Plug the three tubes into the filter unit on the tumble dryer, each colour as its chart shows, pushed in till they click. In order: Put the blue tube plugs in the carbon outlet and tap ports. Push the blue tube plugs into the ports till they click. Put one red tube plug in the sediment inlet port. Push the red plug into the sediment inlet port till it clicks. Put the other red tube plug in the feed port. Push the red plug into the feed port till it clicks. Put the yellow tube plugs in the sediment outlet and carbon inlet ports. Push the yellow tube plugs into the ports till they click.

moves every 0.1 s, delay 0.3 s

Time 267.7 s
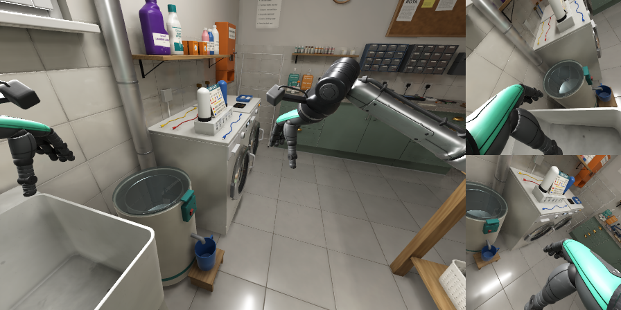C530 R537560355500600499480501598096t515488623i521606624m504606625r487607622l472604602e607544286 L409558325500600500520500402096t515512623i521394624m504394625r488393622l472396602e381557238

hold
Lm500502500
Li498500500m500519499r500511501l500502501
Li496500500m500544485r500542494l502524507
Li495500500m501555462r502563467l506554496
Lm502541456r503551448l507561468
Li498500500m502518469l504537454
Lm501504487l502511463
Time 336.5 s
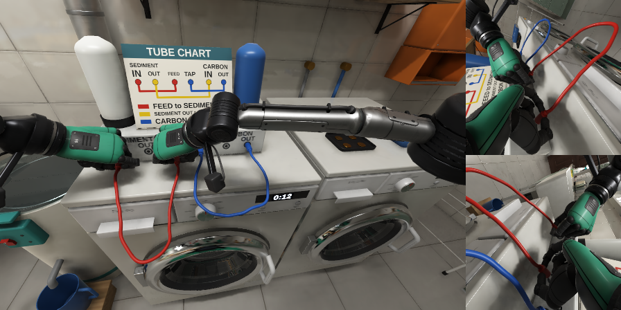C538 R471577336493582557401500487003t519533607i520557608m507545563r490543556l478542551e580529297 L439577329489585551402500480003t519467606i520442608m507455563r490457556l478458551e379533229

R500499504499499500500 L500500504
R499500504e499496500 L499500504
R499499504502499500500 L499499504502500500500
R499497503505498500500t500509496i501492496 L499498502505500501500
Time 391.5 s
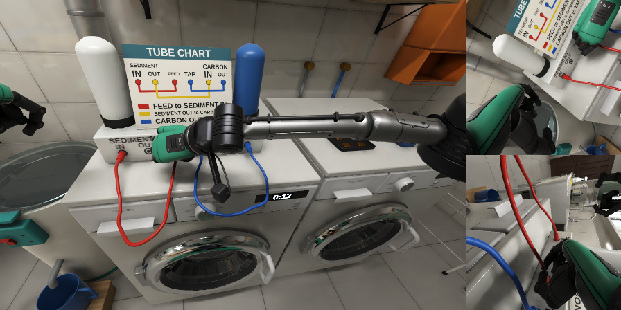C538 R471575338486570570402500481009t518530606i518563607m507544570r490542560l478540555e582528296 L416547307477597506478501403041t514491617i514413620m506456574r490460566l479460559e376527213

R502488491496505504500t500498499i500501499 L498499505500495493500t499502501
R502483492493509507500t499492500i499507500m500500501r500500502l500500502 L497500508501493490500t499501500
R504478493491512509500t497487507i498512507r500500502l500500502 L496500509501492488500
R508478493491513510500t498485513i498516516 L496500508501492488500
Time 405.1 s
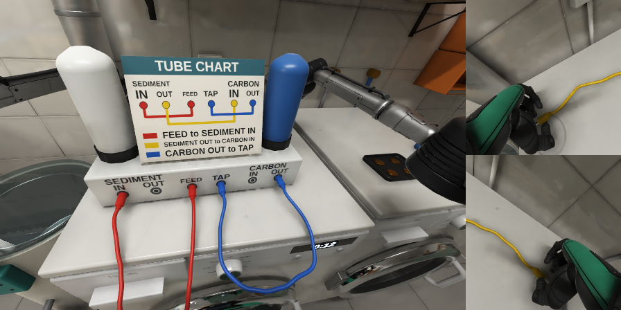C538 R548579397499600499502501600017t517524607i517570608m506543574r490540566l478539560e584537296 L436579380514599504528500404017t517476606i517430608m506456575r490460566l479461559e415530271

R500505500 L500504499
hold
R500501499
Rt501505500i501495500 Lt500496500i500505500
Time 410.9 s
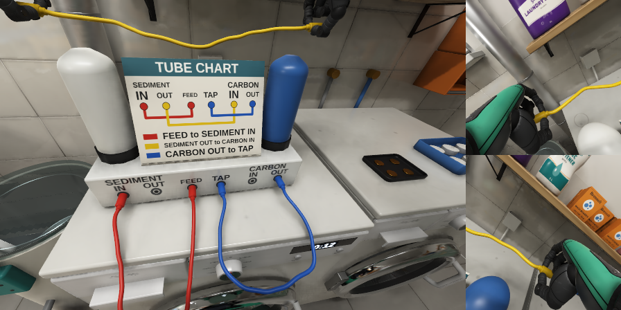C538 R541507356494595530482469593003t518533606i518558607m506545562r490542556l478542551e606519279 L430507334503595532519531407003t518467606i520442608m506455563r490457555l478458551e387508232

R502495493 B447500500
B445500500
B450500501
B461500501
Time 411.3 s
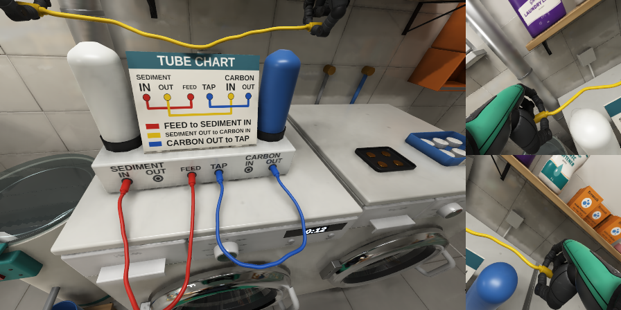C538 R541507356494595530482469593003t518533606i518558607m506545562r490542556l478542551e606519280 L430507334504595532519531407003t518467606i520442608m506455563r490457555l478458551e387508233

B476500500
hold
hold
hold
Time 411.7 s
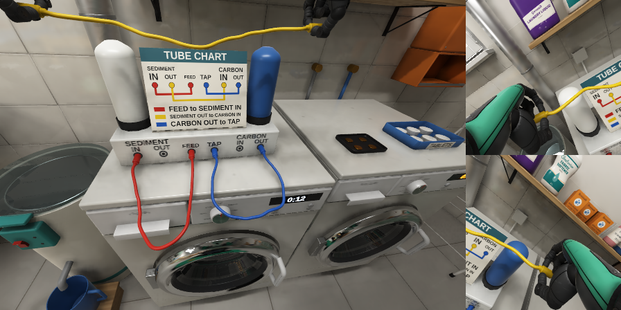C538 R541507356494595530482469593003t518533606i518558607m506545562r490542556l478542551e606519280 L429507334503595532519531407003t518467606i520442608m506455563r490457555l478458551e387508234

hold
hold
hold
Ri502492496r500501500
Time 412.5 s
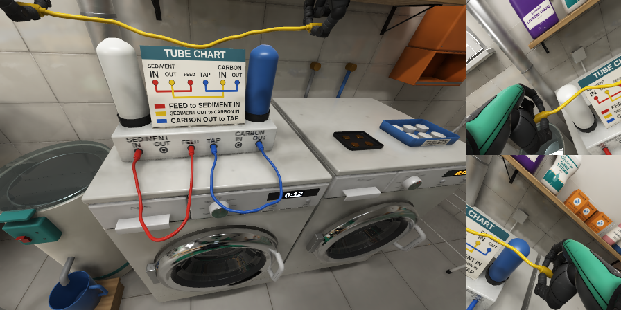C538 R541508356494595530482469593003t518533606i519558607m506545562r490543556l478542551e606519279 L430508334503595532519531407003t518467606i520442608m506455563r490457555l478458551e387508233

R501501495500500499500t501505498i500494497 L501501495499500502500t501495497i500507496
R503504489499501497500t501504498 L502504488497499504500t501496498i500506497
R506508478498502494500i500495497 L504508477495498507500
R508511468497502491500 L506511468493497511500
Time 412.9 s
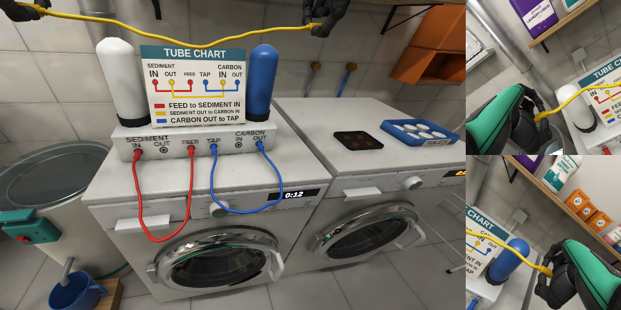C538 R541507356494595530482469593003t518533606i519558608m506545562r490543556l478542551e606519279 L430507334503595532519531407003t518467606i519442608m506455563r490457555l478458551e387508233

R508515463496502489500t500504498 L506515464492496513500t500497498
R508520464496503488500i501495498 L506520464490496514500
R507527472496503486500t500503498 L505527471489497515500i501505497e502494498
R505533480495503484500 L504533480489497516500e504493502
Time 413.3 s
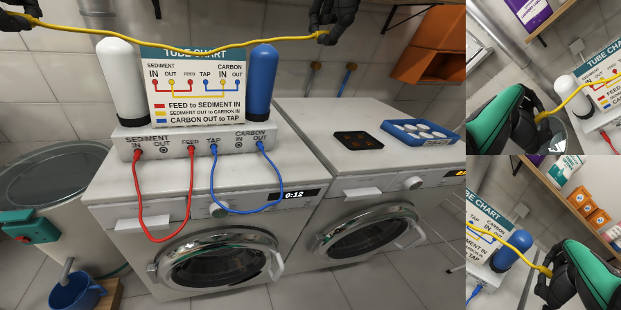C538 R544512345504596527481474595004t518533607i518558607m506545562r490543556l478542551e610520276 L431512323490596525518526405003t518467606i518442608m506455563r490457555l478458551e386507230

R504538487495502483500 L502538486489497516500
R503540491496502482500e497503504 L501540490489497515500
R502539493497502482500e495502506 L501540493490498515500
R501537495497502482500e492502509 L501538495491498515500
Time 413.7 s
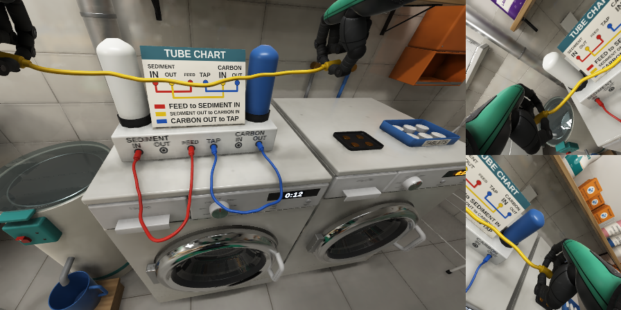C538 R547524334525594521480483597004t518533607i519558607m506545562r490543556l478542551e611522275 L432524312468594510518517403003t518467606i518442608m506455563r490457555l478458551e387505231

R500536498498502482500 L500536498491498516500
R499533502499501482500 L499533501491499516500
R499529503499501483500 L499529503492499516500
R499526503499501484500 L499526504493499515500e516498522
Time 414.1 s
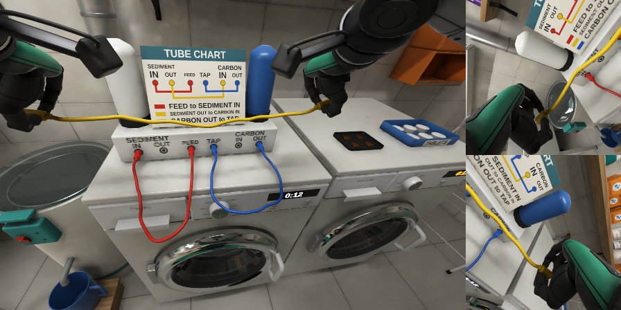C538 R549540332549585516480493598004t518533607i519558608m506545562r490543556l478542551e608523278 L431540308448586496519508402003t519467606i518442608m506455563r490457555l478458551e391505238

R499520503500500487500 L500520503495500512500e515495516
R500514502500500491500 L500513502497500508500e511493509
R500507501500500495500 L500507500e506496504
R500502500 L500502500500500501500
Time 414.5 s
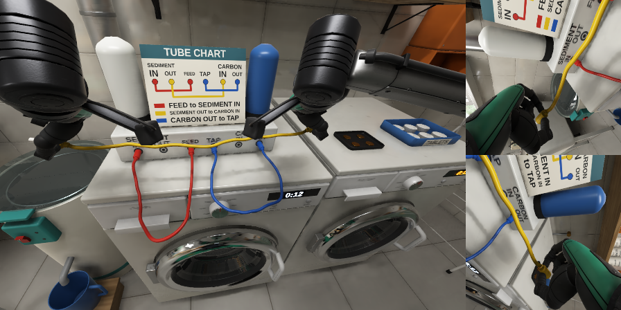C538 R550551333569571514480499598004t518533606i519558608m506545562r490543556l478542551e603525283 L430551309431571487519501402003t519467606i518442608m506455563r490457555l478458551e397504246

hold
hold
R499500500500497501500 L501500500500503500500
R497500500500494501500t499505497i501493496m500500501 L503500501500506500500t500495497i502508497r500500501
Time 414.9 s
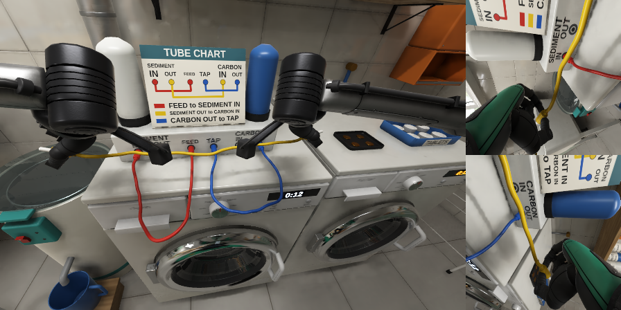C538 R550554333573567514480500598004t518533606i519558608m506545562r490543556l478542551e602525285 L430554310427567486519500402003t519467606i518442608m506455563r490457555l478458551e399503248

R495500500500490501500t499507497i501492496 L505500502500510499500t500493496i502509496
R492500500499486501500t500508496i502491495 L507500503500514498500t500492496i502510495
R491501500499483501500t500508497 L508501504500517498500
R490501500499482502500m500500499 L509501504500518498500r500500499
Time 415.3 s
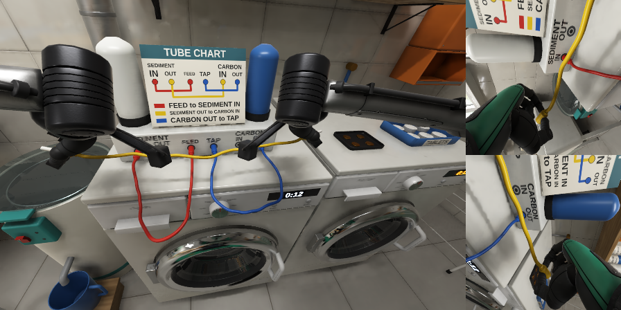C538 R549554334572567519475500597003t518533606i518558607m506545563r490543556l478542551e603525283 L431554310426567490514500401003t519467606i519442608m506455563r490457556l478458551e398503247

R490501500499481502500 L510501504500519498500e488505486
R489501500499481502500e514502486 L510501505500519498500e487505485
R488502500499481502500e513502486 L510502505500519498500e488507486
R487502500499481502500 L511502505500519498500
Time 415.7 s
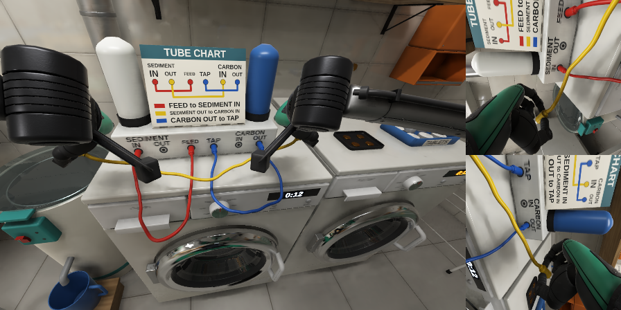C538 R544554335562569536449501586003t517533606i519558607m506545563r490543556l478542551e609527279 L435555313428569510486500401002t518466606i520442608m506455563r490457556l478458551e393505242

R486503501499481502500 L513503506499519498500
R485503501499481502500 L514503507499519498500
R484504500498481501500 L515504507499519498500
R483504500498481501500 L515504507499519498500
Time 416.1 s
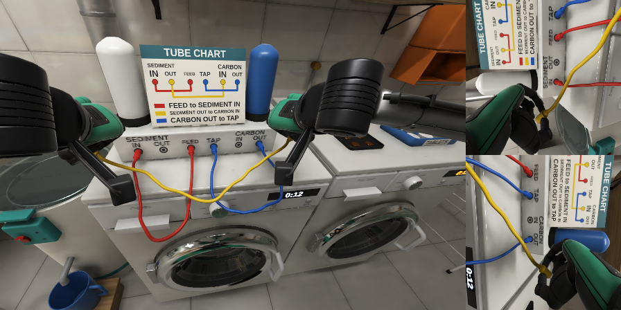C538 R538555336549571551427500569003t517533606i519558607m506545562r490543556l478542551e614529274 L440556316435571528459499409002t518466606i520442608m506455563r490457556l478458551e388509237

R483504501499481501500 L515504507499519498500
R483504501499482502500 L515504507499519498500e495505494
R484504501498481501500 L515504507500518498500
R484504502498481501500 L515504508499519498500
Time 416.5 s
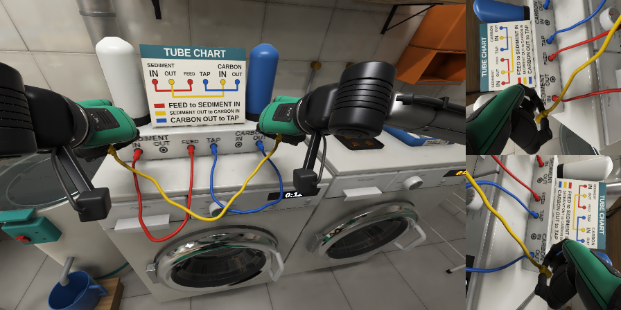C538 R531557336534573559413501549003t517533607i519558607m506545562r490543556l478542551e616530271 L446557319445573542438499421002t518466606i520442608m506455563r490457556l478458551e386512235

R485506503499481501500 L514505509499519499500
R485506505499481501500 L513506510499519499500
R486506506499481500500 L513506509499519499500
R486505506499481500500 L512506509499519499500
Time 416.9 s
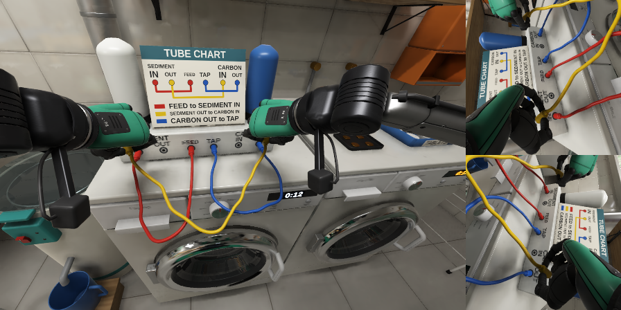C538 R522560337514574565402501520003t517533607i519558607m506545562r490543556l478542551e616532271 L454560324462574555417499444002t518466606i520442608m506455563r490457556l478458551e385515234

R487505506499482500500e496499506 L512505510500518499500e501502505
R488505505499484501500 L511505509500516499500e503499506
R491503504500488501500 L508504507500512499500
R494502503500492501500 L505502504500508499500
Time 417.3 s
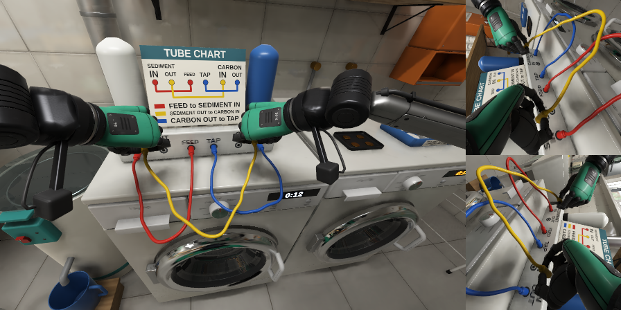C538 R516562340496575566400501493003t517533607i519558607m506545562r490543556l478542551e615532273 L460562328478575562405499468002t518466606i520442608m506455563r490457556l478458551e385516236

R497500501500496500500 L503501502
hold
hold
L500499499
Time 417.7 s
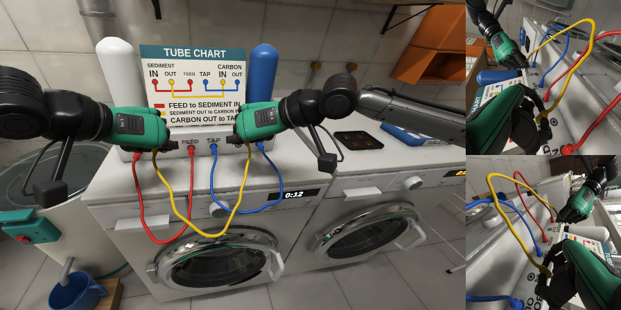C538 R512563341487576564402500481003t517533607i519558607m506545562r490543556l478542551e613533275 L463564330487576564402500480002t518466606i520442608m506455563r490457556l478458551e386516238

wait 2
R500501499t502508496 L500500499
hold
L500500499
hold
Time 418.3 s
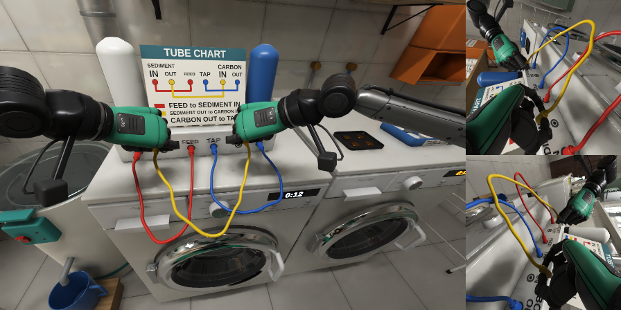C538 R512563341487576564402500481003t517533607i519558607m506545562r490543556l478542551e613533275 L463564330487576564402500480002t518466606i520442608m506455563r490457556l478458551e386516238

hold
R500505500498500500500 L500504500499500500500
R500510501496500499500 L500510502497500500500
R499518503494501498500 L500518504494499499500
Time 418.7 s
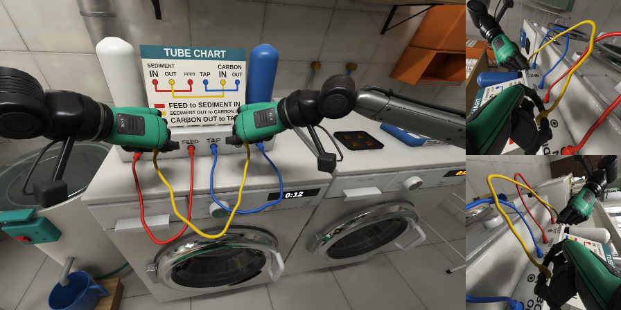C538 R512564341487576564402500481003t518533606i519558607m506545562r490543556l478542551e613533275 L463564330487576564402500480002t518466606i520442608m506455563r490457556l478458551e386517238

R498523504492502498500 L499523505492499498500
R497524505492502499500 L498523506493499498500
R498520506494501499500 L498519507495499499500
R499512505 L499512506t502492496
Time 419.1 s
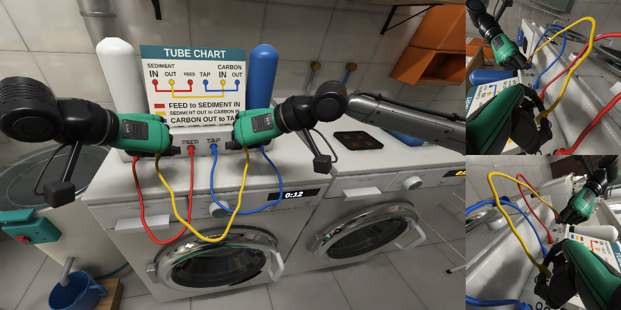C538 R512572342490582556402500482003t518533606i519558607m506545562r490543556l478542551e611534277 L463572331488581557402500479002t518466606i520442608m506455563r490457556l478458551e387518241

R499506504499500500500 L500507504499500500500
R499502502 L500502502
hold
hold
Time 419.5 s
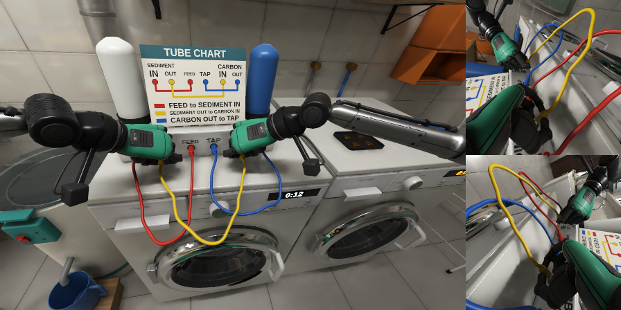C538 R511577344491584553401500483003t518533606i519558607m506545562r490543556l478542551e609536279 L462577334488583554402500479002t519466606i520442608m506455563r490457556l478458551e388521244

hold
hold
R500499501 L500499502501502500500
R500499503 L500499504502503500500e501498501
R500499503500499500500 L499500504502502500500e501499501
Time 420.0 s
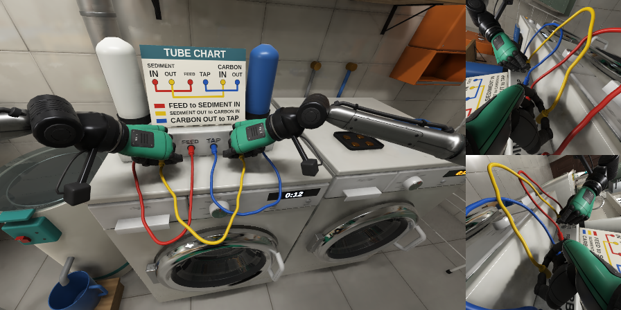C538 R511577344491584553401500483003t518533606i519558607m506545562r490543556l478542551e609536280 L463577334488583554402500479002t519466606i520442608m506455563r490457556l478458551e388521244

R499499503 L499500503
Re498497502 L499500502
R499499502 L500499502
L500499501
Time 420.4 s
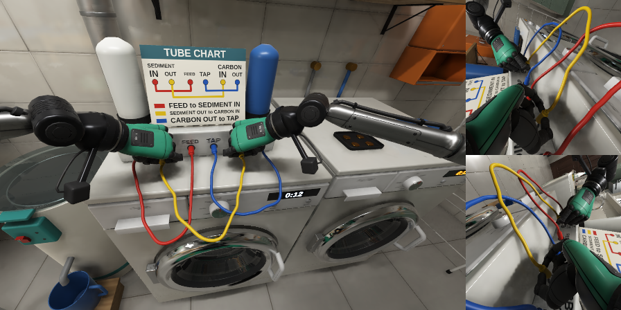C538 R511577345490584553402500482003t518533606i519558607m506545562r490543556l478542551e608536280 L462577335490582556402500482002t519466606i520442608m506455563r490457556l478458551e388520244

hold
R500500500
hold
hold
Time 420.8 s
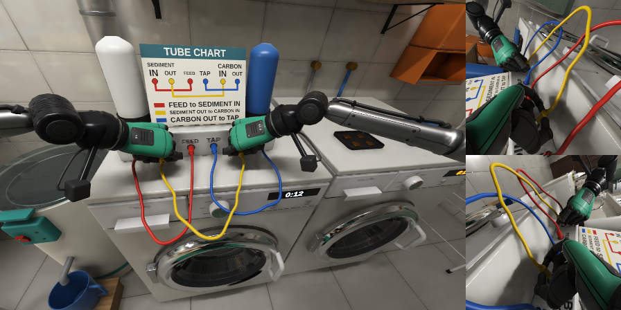C538 R511577346490584553402500482003t518533606i519558607m506545562r490543556l478542551e608535280 L462577336490582556402500482002t519466606i520442608m506455563r490457556l478458551e388520245

R500498500503500500500 L499499500502500501500
R500497501506499501500 L499497501505500501500
R500497501507499502500 L499496501507500501500
R500496501507499502500 L499496501507500501500
R500496502507500501500 L499496502508500502500
R500496502507500501500 L499495503508500502500
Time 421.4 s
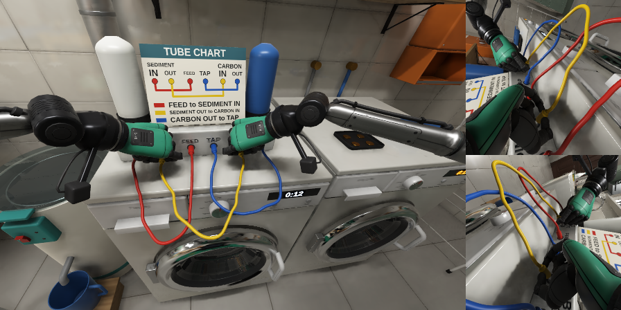C538 R511576346489581558402500481003t519533606i519558607m506545562r490543556l478542551e609535279 L462576336489579561402500482002t519466606i520442608m506455563r490457556l478458551e388520244

R500498502505500501500 L499496503505500501500
R500499504 L498498504e501496501
R500499505 L498499505
R500499505 L498498505
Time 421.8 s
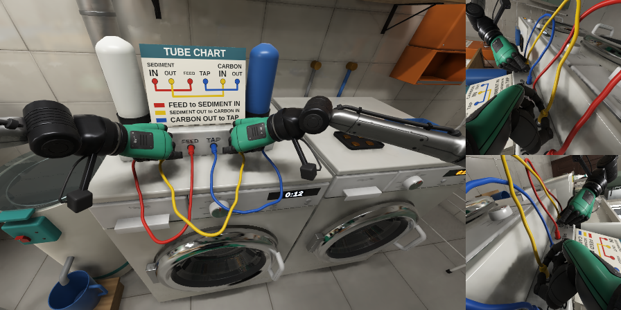C538 R511575347487575565402500481003t519533606i519558608m506545562r490543556l478542551e610536278 L462574337487572568402499482003t520466606i520442609m506455563r490457556l478458551e387520243

hold
R500499504 Lt499493497
hold
hold
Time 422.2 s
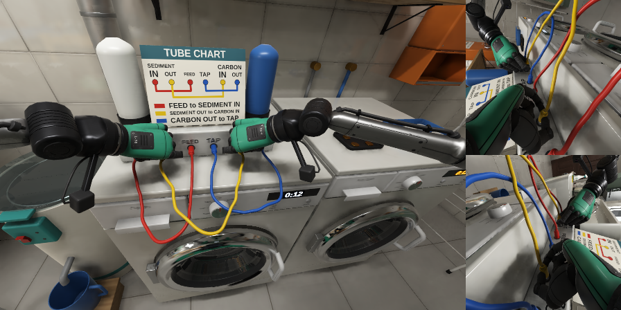C538 R511575348487574566402500481003t519533606i519558608m506545562r490543556l478542551e610536279 L462575338487572568402500482003t520466606i520442609m506455563r490457556l478458551e387520243

hold
hold
hold
hold
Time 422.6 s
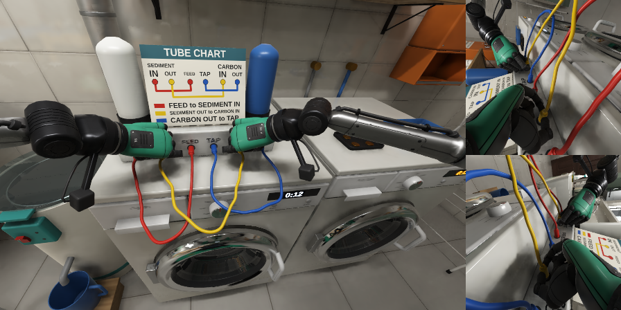C538 R511575348487574565402500481003t519533606i519558608m506545562r490543556l478542551e610536279 L462575338487572568402500482003t519466606i520442609m506455563r490457556l478458551e388519243

hold
R500499500t499506498i501492496 L500499500t500494498i500509495
R501499499t500502499i500497498 L500499499t500498499i500503498
R501499499501500500500t500499500i500501500 Lt500501500i501500500
R501499497t500499500i500501500 L500499497501500500500i500499500
R502500492502500501500t500498500i500502500 L501500492t500502500i500498500
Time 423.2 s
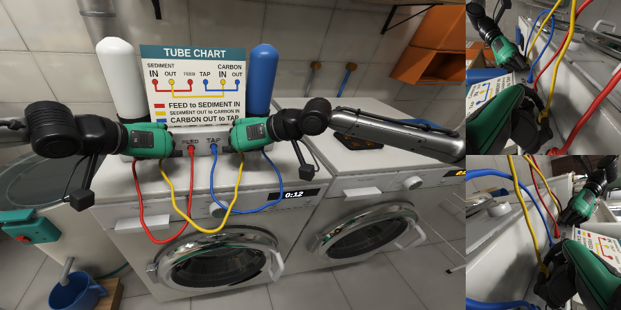C538 R511575348487574566402500481004t519533606i519558608m506545562r490543556l478542551e610536278 L462575338487572568402500482003t519466606i519441609m506455563r490457556l478458551e388519243

R503501487502500501500t500497501i500502500 L502501486t500503499i500498499
R503501484503500501500t500495500i500505499m500500501r500500501l500500501 L502500483501500500500t500505500i500494499m500500501r500501501l500500501
R503500485t499497500i499505500m500499505r500499502l500499504 L502500485t499504500i499494499m500501506r500502504l500502504
R502500491501500500500m500498507r500498506l501497504 L502500491t499501501i499496500l500501503
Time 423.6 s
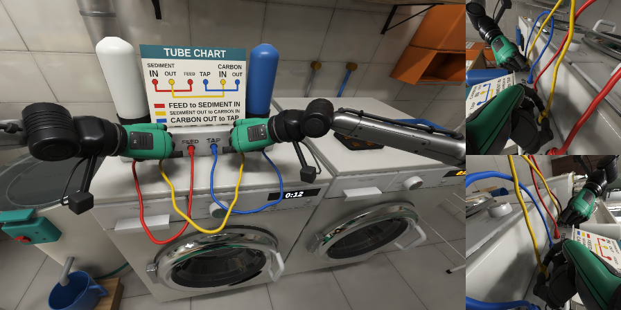C538 R511575345487573568402500481007t519531607i519561608m506545562r490543556l478542551e612536276 L462575335487572569402500482007t519469606i519439609m506455563r490457556l478458551e386520241

Rt499500500m500498508r500499504l500499504 L501500497i499499500m500500506r500501507l501502505
Rm500500506 Lt499499500m500500506r500501505l501500503
Rt499503500i500497500m500500505r500499505l500500505 Lt499497500i499503500m500500506r500501506l501501505
Rt499505500i500495500 Lt500495500i500506500
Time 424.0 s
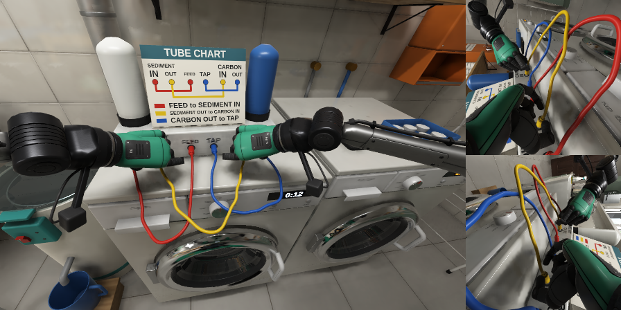C538 R512575342486571569402500481012t518528607i518566608m506544568r490541560l479540554e614537273 L463575331487571569402500482012t518472606i519434608m506456568r490459559l478460554e385521239

Ri500495500 L500499500t500496500
Rt500503500i500495500 Li500506500
Ri500495500 Lt500499500i501506500
Rt500502500i501495500 Lt500499500i501506500
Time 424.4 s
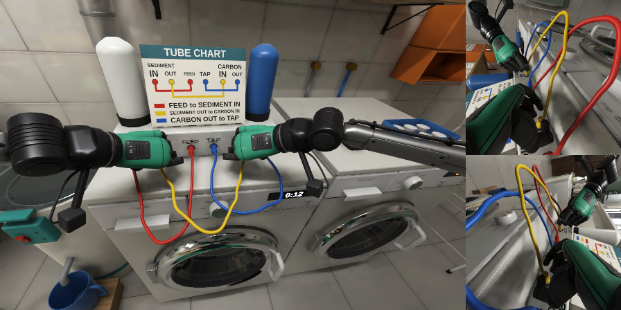C538 R512575342486571569402500481007t517531607i518562608m506543574r490540565l478539559e614537273 L463575331487571569402500482006t518468607i518438608m507456574r490460566l479461559e385521239

Rt500502500i501495500 Lt500498500i501506499
Rt500503500i501495500 Lt500497500i500505499
Rt500503500i500495500 L500500500t500496500i501505499
Rt500503500i500495499 Lt500496500i501505499
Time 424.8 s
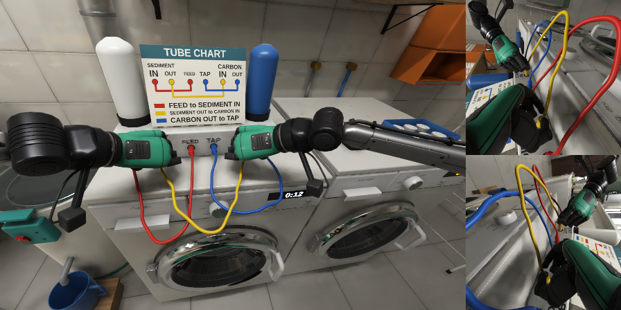C538 R512575342486571569402500481001t517534607i519557608m506543574r490540566l478539560e614537273 L463575331487571569402500482001t518466607i519445608m507456574r490460566l479461559e385521239

Rt500504499i501494498 Lt500496499i501505498
R500500501t500502499i500498499 Lt500499499i500503498
Rt501504497i501495497m500500499l501500499 Lt500495497i501506496m500500498r500500498l500500499
Rt501507496i502493495m500500497r500500497l501500497 Lt501492495i502509494m500500497r500500497l500500497
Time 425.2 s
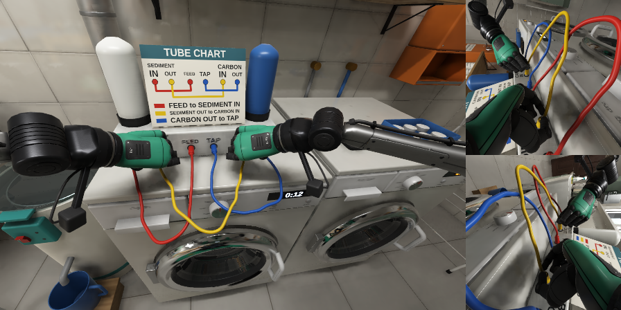C538 R512575342486571569402500481000t517536607i519553609m506543574r490540566l478539560e614537274 L463575331487571569402500482000t518464607i519447609m507456574r490460566l479461559e385521239

Rt501510495i502490494 Lt501491495m500500497l501500497
Rm500500497r500500497 Lm500500497r500500497
Rm500500497r500500497l500500498 Lm500500497r500500497l501499498
Rm500500497l500500498 Lm500500497l500500498
Ri501491494m500500497r500500497l500500498 Lm500500497r500500497l500500498
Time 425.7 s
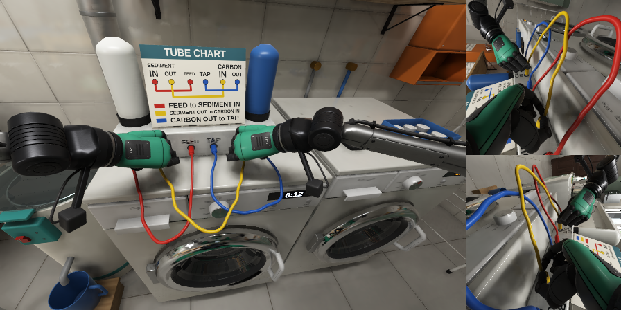C538 R512575342486571569402500481000t518536607i520553609m506543571r490540563l479539557e614537274 L463575331487571569402500482000t518464606i519448608m507456571r490460563l479461556e385521239

Rm500500497r500500497l501501498 L500499501t501490495i502510494m500500497l500500498
Rm500500497l501501498 L499499506t501489494i502511493m500500497r500499497l500499498
Rm500500497r500501497l500501498 L498499512m500500497l500499498
Rl500500498 L498500515t501488494m500500497r500499498
Rm500501498l500501498 L498500513i502511493m500499498l500499499
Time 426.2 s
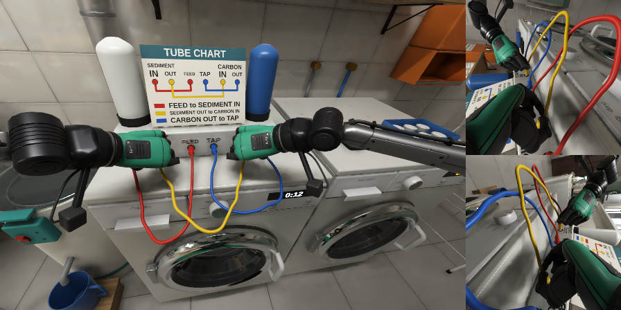C538 R512575342486571569402500481000t517536607i519553609m506543566r491540559l479540554e614537274 L463575332487571569402500482000t518464606i519448608m507456566r490460559l479460553e385521239

Rr499501499 L498500509m500499498r499499499l500499499
Rm500501499l500501499 L499501505
Rm500501499r499502499 L498501506r500499499
L497501508r500499499
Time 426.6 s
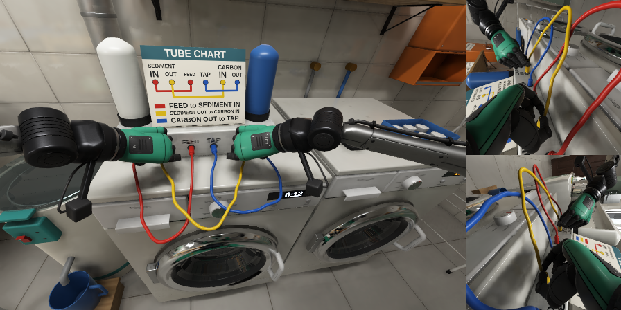C538 R512575342486571569402500481000t517536607i519553609m506544563r490541557l479541551e614537274 L463575335487571569402500482000t518464606i519448607m507455563r490459557l478459551e386521242

L496501508
L495500507t501488495r500499499
L496500507
L498500508
